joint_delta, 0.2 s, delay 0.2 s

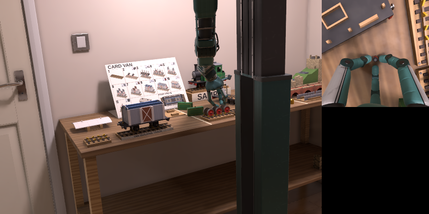R joints 107 35 36 -41 -32 -144, -151 -504 21, -28 0 -96, 49 86 -14, 22, tips 0 -20 153, 17 10 152, -17 10 153. Torso joints 773. Base. Camera 448 1103 436, -16 -96 -24, -98 18 -7

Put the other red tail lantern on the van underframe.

R500499501501499499490t500505500i496498500m505497500 B500500500
